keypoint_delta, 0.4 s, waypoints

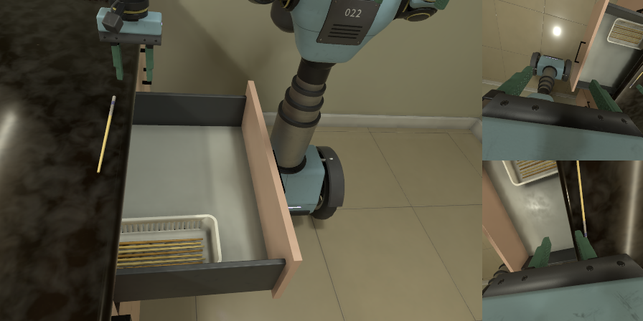R -160 428 617, 1 99 -11, -99 0 -12, 48. L 322 195 600, 0 100 0, -99 0 -14, 110. Camera 760, 11 73 68, 99 -15 0

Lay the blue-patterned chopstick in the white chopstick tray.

R437583481496498485505498487 L500500500500500500500500500
